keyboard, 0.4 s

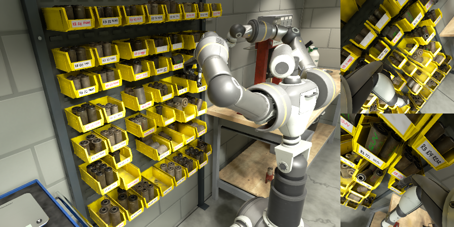R 277 286 1407, 0 100 0, -56 0 83, 81, tips 13 -10 103, 18 89 104, 3 90 105, -11 90 102, -24 88 86. L 91 283 1067, -7 100 3, 57 7 -82, 36, tips 13 -6 104, 13 -72 105, 5 -37 62, -9 -34 55, -18 -33 50. Camera 1619, -2 39 92, 100 5 0

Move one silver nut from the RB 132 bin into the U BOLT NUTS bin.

L> a6 f33 w80 i2 q1 j4 x19 thumb 0 -9 0 index 0 8 0
